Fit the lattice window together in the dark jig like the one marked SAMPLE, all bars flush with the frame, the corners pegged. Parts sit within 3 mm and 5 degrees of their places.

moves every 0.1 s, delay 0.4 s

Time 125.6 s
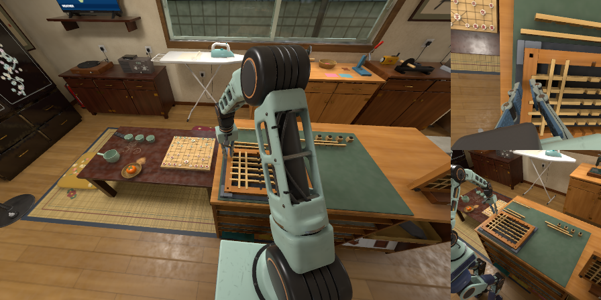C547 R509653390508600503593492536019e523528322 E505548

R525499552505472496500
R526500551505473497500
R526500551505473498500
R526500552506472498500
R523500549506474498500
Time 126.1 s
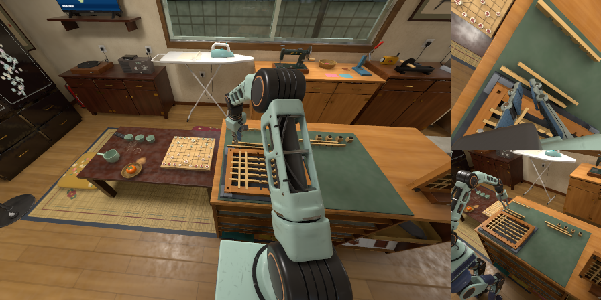C548 R525652421512598515557480580019e531541333 E505548

R520500543506477499500
R515499532505482500500
R510499521504489500500
R503500512503494500500
hold
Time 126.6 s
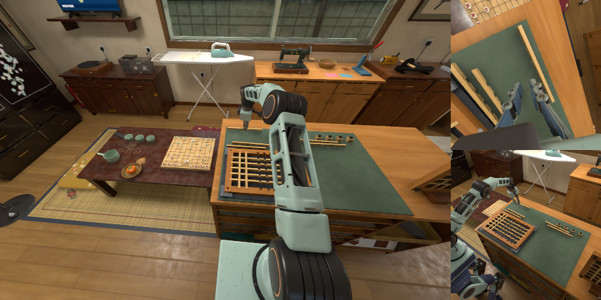C548 R537652445506596527518473595019e542560342 E505548

hold
hold
R500505501
R500512502
R500519504
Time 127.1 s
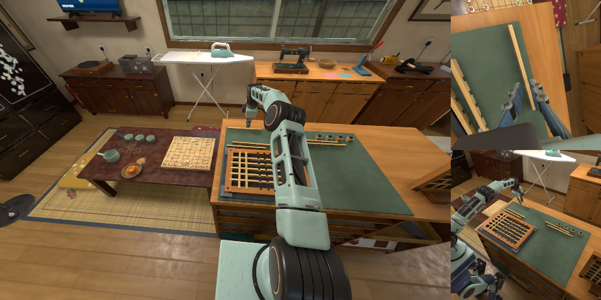C547 R540652450503595531507469595019e545565344 E505548

R500520506
R500518506
R500513504
R500508503
R500504502
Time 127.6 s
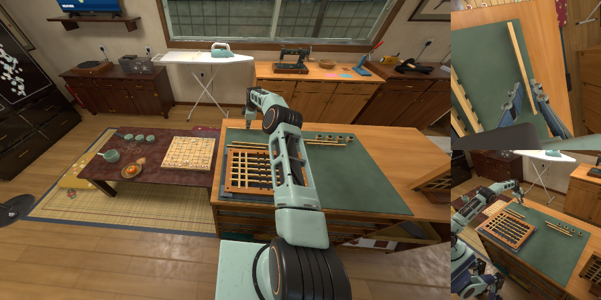C548 R540660452503595531507469595019e544572345 E505548

R500502501
hold
hold
R500500500500500499480
hold
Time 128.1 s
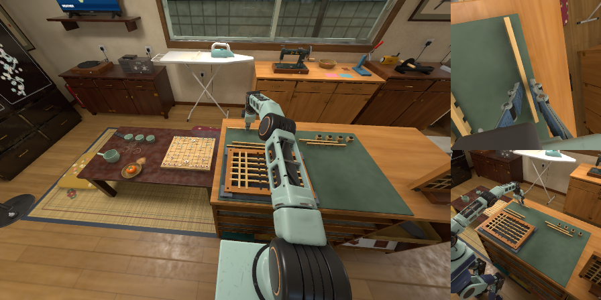C547 R540663454503595531507469595019e542578346 E505548

R499500500500500500500
hold
hold
hold
R500495500
R500484500
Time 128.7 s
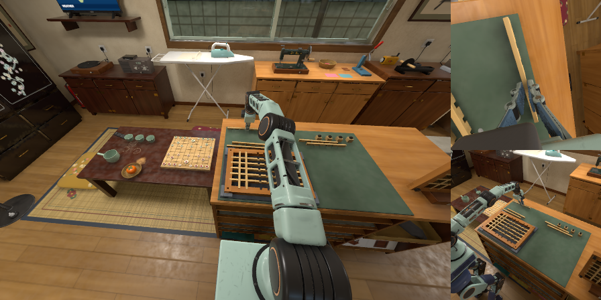C547 R540663454503595531507469595009e542578346 E505548

R501475501
R500474500
R500478494499503500500
R501480484498507500500
R502485470497514501500
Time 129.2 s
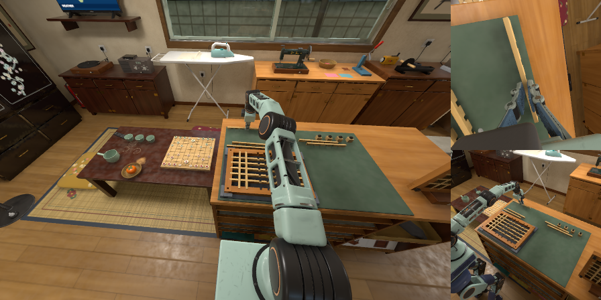C548 R540659454503595531507469595008e542574346 E505548

R503492455495522502500
R505498444494527502500
R505500441494529502500
R505500441494529503500
R504500441494529504500
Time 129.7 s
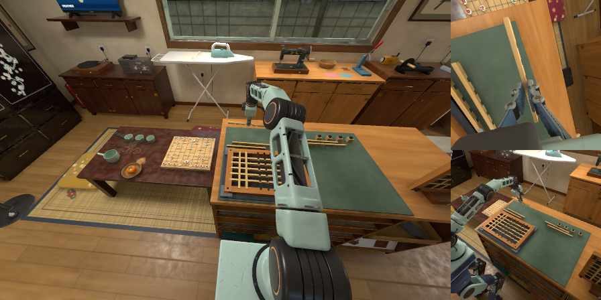C548 R540649444507596528522471593008e543554340 E505548

R505500440494529504500
R504500441494529504500
R503501441495529505500
R503501442496529506500
R503500442497528506500
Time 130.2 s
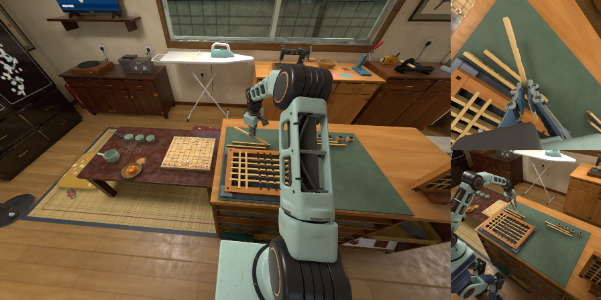C548 R543648409512598512573483566008e541531327 E505548

R503500441497529506500
R503502447498527506500
R503505458498523505500
R502509471498516503500
R501513483499507502500
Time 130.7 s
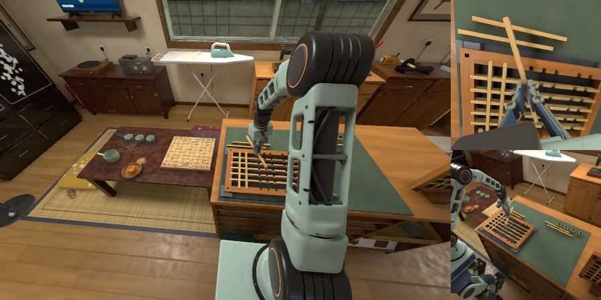C548 R545648380506600503597493523008e541517312 E505548

R501512493
R500506498
R500501500
hold
hold
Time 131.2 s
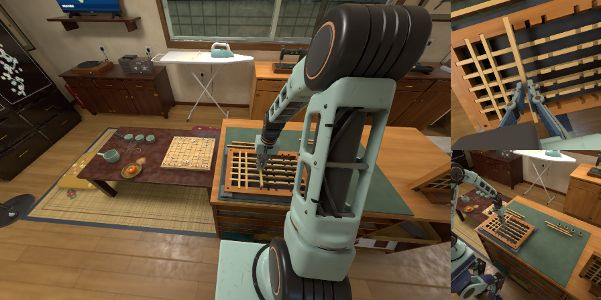C547 R546652362500600500600500493008e542514307 E505548

R500500501498500498500
R500499503493501496500
R500501504492501495500
R501504502
R500505500499500500500
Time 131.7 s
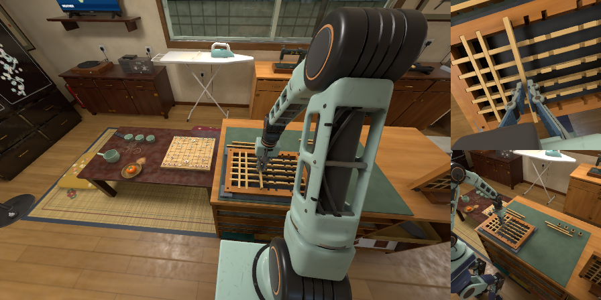C547 R546653362501600499600499493008e541514308 E505548

R500506501
R500507501
R500507501
R500506501
hold
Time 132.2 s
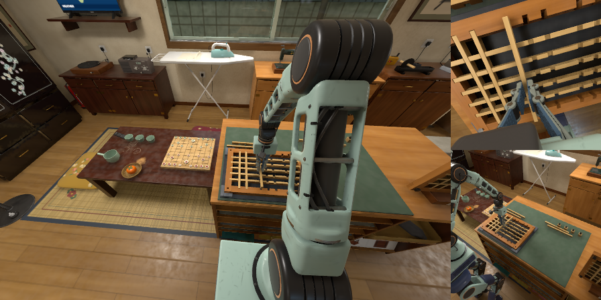C547 R546655363505600492600495493008e539517312 E505548

hold
hold
R500495501
R500488501
R500486501
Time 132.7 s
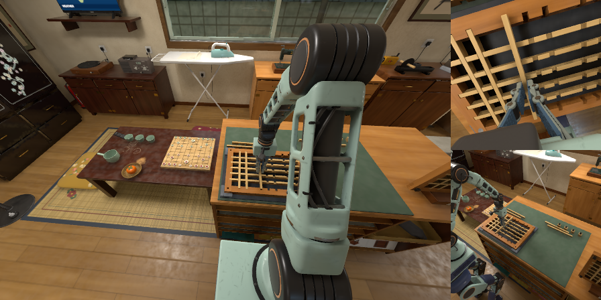C547 R546657363504600492600495492008e539518314 E505548

R500488500
R500493500
hold
hold
hold
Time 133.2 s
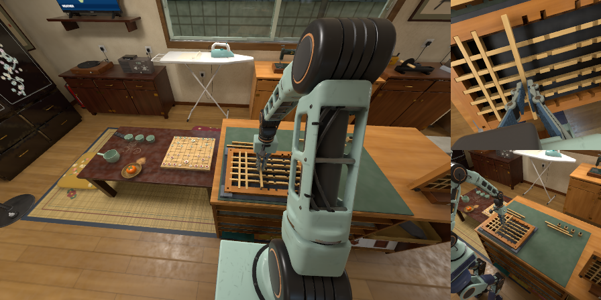C548 R546651363504600492600495493008e539516311 E505548

R500502500
R500504500499500502500
R500505499498500503500
R501506499498500503500
R500506499499500502500
R500505500
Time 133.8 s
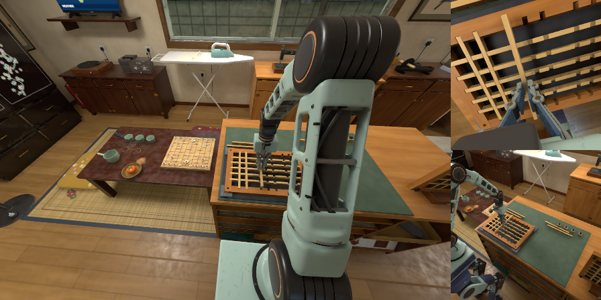C548 R546652363503600490600497493008e540516311 E505548

R500505500
R500505500
R500505500
R500505500
R500505500
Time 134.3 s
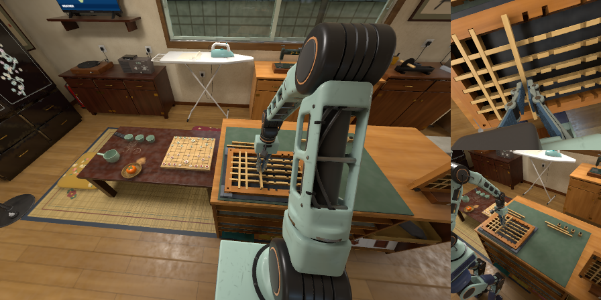C547 R546655363500599489600499493008e542518313 E505548

R500505500499500500500
R500505500
R500505500
R500505500
R500506500
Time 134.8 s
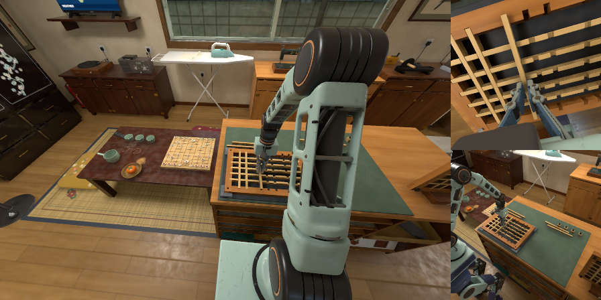C548 R546657363500599489600499493008e542520315 E505548

R500506500
hold
hold
hold
hold
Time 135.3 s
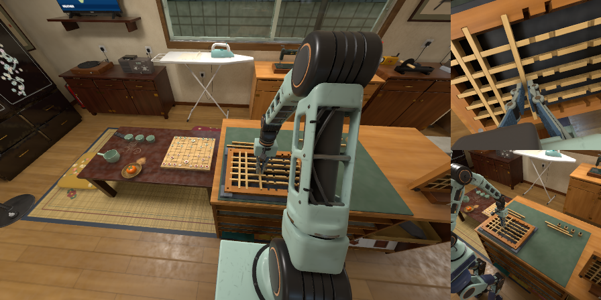C547 R546659363500599489600499493008e542521316 E505548

R500500501500500500500
hold
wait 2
R500500500500500500511
hold
hold
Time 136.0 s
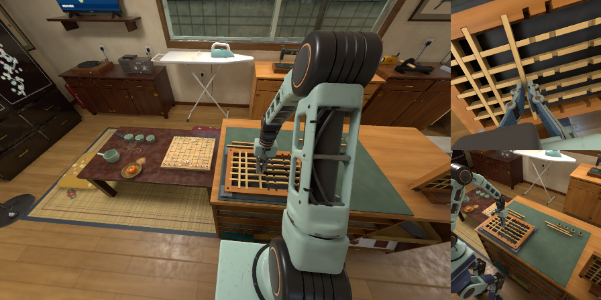C547 R546659363500599489600499493008e542521316 E505548

hold
R500498500
R500494500
R500490500
R500487500
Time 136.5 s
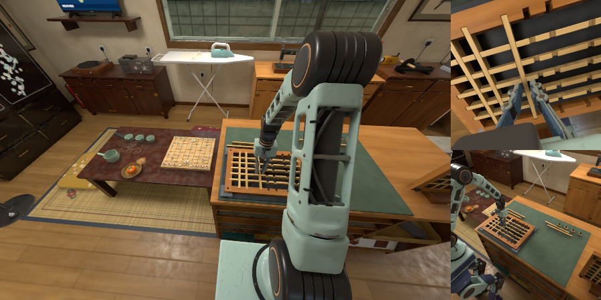C548 R546659363500599489600499493019e542521316 E505548

R500488502501500500500
R501494506505499500500
R501501508508499500500
R501502508508499501500
R500501506505499501500
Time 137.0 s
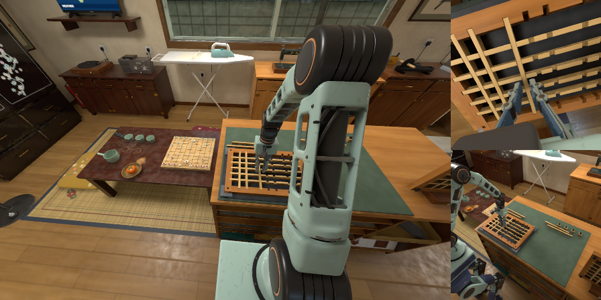C547 R546654363500599490600499493019e542518313 E505548

hold
hold
R501500500
hold
hold
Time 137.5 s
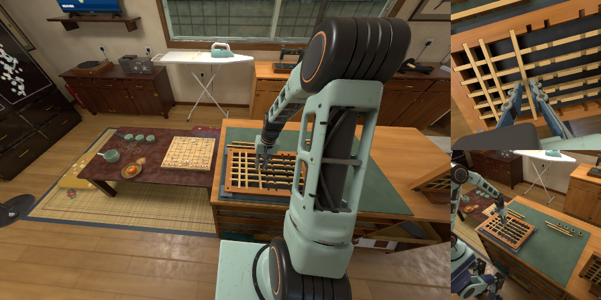C548 R547654366500600500600500494019e543516311 E505548

R500500500500500499480
hold
hold
hold
hold
R499502500
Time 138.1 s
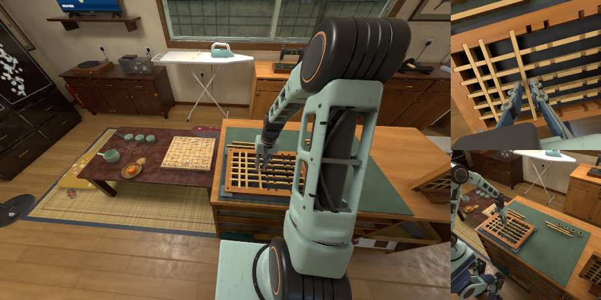C548 R547654366500600500600500494016e542516311 E505548

R500505500
R500506500
R500505500
R500504500
R500504500
